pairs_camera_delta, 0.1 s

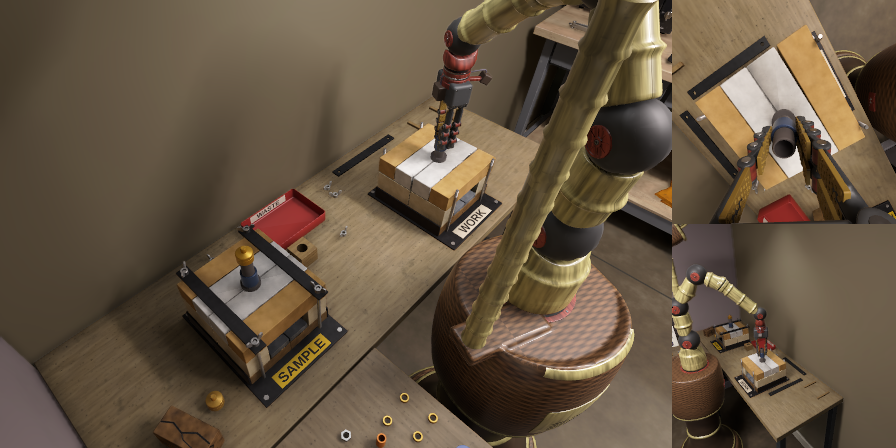R 285 -231 1234, 0 67 74, 27 71 -64, 34. Base. Camera 981, 0 -67 -74

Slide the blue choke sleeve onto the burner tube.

position x=+1 y=+14 z=+16 rotation rx=+0.1 ry=-0.2 rz=+0.2 grip=-11 | base forward=+0 left=+0 turn_left=+0.0
